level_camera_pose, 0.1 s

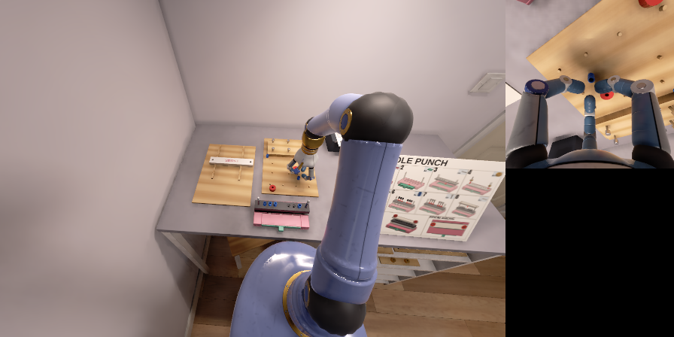R 206 656 490, 0 100 1, -44 -1 90, 17, tips 0 -17 133, 14 8 133, -14 8 133. Base. Head 5 52. Camera 704, 0 78 62, 100 0 0
R552664372500600501456499590017t500500500i500500500m500500500 B500500500 E500500

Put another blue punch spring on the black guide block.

R551668372 E500499
